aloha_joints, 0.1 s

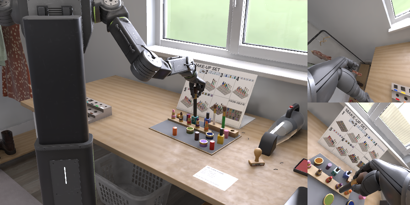R joints -52 19 54 108 35 -49 24, 142 -616 962, -1 -1 -100, 56 -83 0, 10, tips 12 25 105, 21 48 106, 5 48 105, -8 36 47, -18 35 43. L joints 130 25 -112 102 88 -68 76, 548 32 1351, 0 0 -100, -100 0 0, 81, tips 13 10 103, 18 -89 104, 3 -90 105, -11 -90 102, -24 -88 86. Torso joints 918. Base. Camera -1330 -223 1511, 92 -12 -36, -13 -99 0
[2.274, 0.441, -1.960, 1.775, 1.542, -1.195, 1.335, 1.00, 0.013, 0.010, 0.103, 0.018, -0.089, 0.104, 0.003, -0.090, 0.105, -0.011, -0.090, 0.102, -0.024, -0.088, 0.086, -0.913, 0.335, 0.941, 1.892, 0.605, -0.849, 0.415, 0.12, 0.012, 0.025, 0.105, 0.021, 0.048, 0.106, 0.005, 0.048, 0.105, -0.008, 0.036, 0.047, -0.018, 0.035, 0.043, 0.918, 0.000, 0.000, 0.000]

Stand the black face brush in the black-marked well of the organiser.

[2.275, 0.440, -1.959, 1.774, 1.543, -1.196, 1.335, 1.00, 0.013, 0.010, 0.103, 0.018, -0.089, 0.104, 0.003, -0.090, 0.105, -0.011, -0.090, 0.102, -0.024, -0.088, 0.086, -0.927, 0.296, 0.848, 2.066, 0.595, -0.867, 0.343, 0.00, 0.014, 0.036, 0.102, 0.019, 0.041, 0.103, 0.005, 0.043, 0.103, -0.009, 0.036, 0.047, -0.018, 0.035, 0.043, 0.917, 0.000, 0.000, 0.000]
